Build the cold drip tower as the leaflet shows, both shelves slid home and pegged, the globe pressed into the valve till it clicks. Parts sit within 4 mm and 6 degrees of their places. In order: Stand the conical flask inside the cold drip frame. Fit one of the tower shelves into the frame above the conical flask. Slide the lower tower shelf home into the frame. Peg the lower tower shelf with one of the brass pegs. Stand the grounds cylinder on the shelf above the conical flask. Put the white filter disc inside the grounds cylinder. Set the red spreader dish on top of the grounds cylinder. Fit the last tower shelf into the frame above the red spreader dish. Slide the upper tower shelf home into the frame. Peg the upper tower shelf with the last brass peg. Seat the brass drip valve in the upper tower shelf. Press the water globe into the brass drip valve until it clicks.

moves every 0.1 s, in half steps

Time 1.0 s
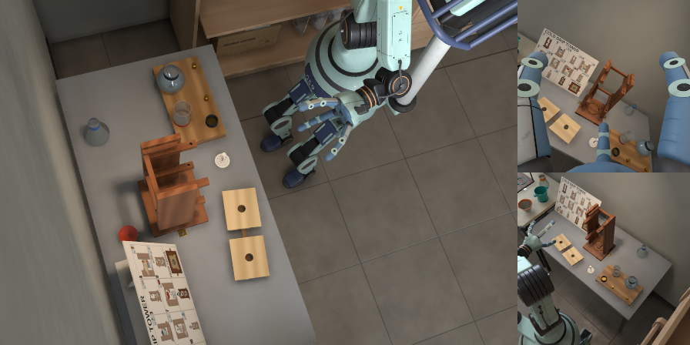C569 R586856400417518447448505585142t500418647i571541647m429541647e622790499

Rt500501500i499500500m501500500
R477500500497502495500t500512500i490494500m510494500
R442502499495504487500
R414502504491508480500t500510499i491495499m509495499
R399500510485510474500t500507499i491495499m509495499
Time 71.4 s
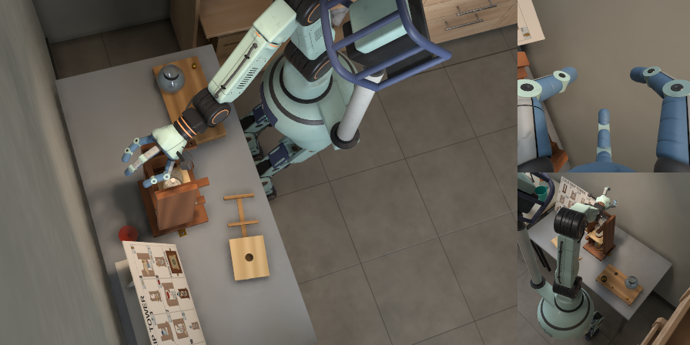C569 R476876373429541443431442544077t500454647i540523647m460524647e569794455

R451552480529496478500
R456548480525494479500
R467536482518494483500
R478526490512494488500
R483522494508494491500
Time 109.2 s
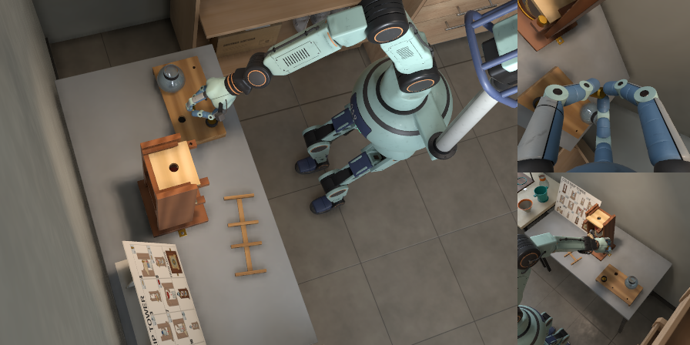C569 R513905431434574484437459566011t500486647i507504644m485508647e621805455

R513432427487476505500
R515434426487476505500m508492495
R513440430488476507500i500500501
R511452436488478507500
R499476450490486503500
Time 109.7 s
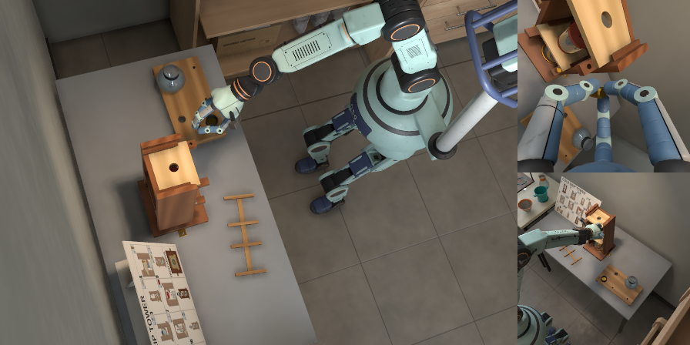C569 R516888411436567461426462556011t500486647i507504645m485508647e628801454

R485500462494492501500
R476516470
R474522478
R481514488
R494504497
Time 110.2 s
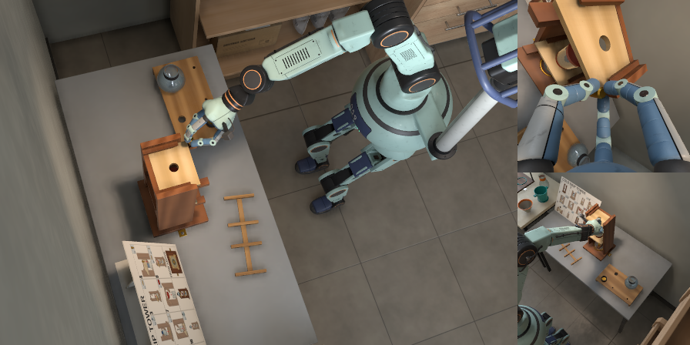C569 R511891403438565457424463554011t500485647i507505645m485508647e622805451

hold
R501500502
hold
R501502502501498502500
R504502502
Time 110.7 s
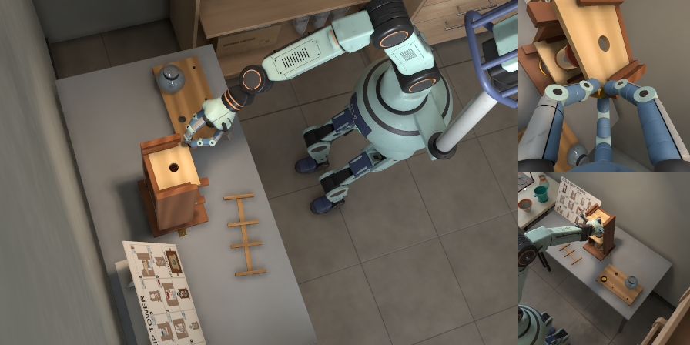C569 R511891404437565457424462553011t500485647i507505645m485508647e622805451

R504504502
R503506501
R500508500
R500510500
R500510500
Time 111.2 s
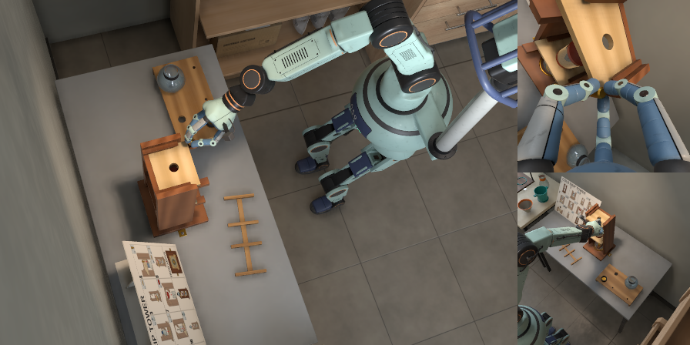C569 R512893404437565457424462553011t500485647i507505645m485508647e622805451

R500510500
R502512499
R500512500
hold
hold
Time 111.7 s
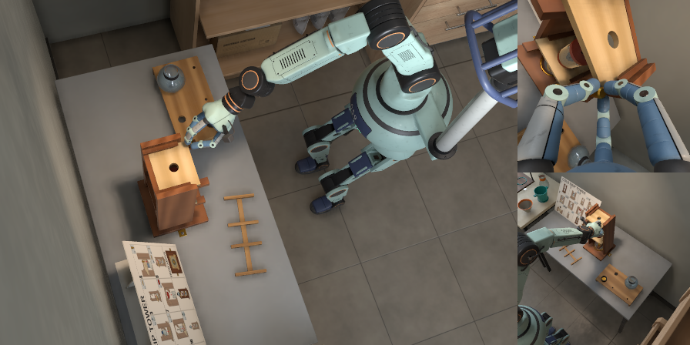C569 R512896404437565457424462553011t500485647i507505645m485508647e621806451

hold
Rt500504498m504496497
Rt500501500m501500500
Rt500498500i502501500m498501500
Rt500496500i504502500m497502500
Rt500492500i510506501m493503500
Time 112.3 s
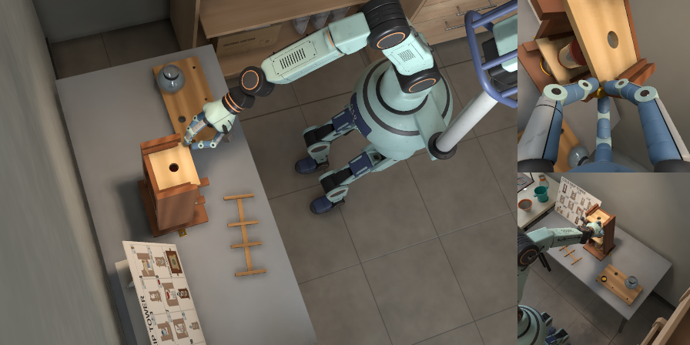C569 R512896404437565457424462553015t500483647i509505645m483510647e621806451

Ri510506501m495503499
Rt500496500m498501500
Ri505502501m501500500
R507492505
R523476516
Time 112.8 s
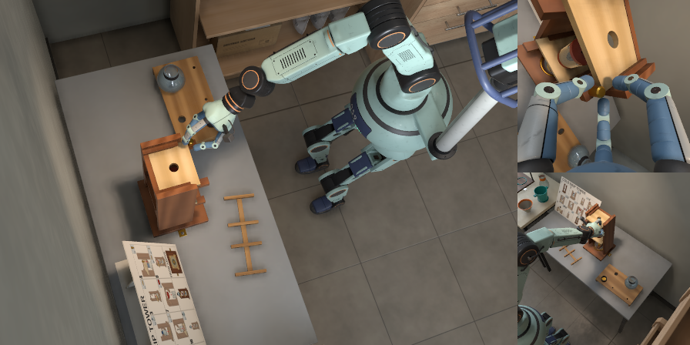C569 R512895404437565457424462553030t500477647i519511646m480512647e621805451

R534470522499500498500t500490500i510506500m491505500
R535482521496500493500t500478500i520512500m481511500
R534498522495500487500t500468500i528517500m472516500
R538514526494500478500t500464500i532519500m468519500
R544522528495500471500t500463499i534520499m466520499
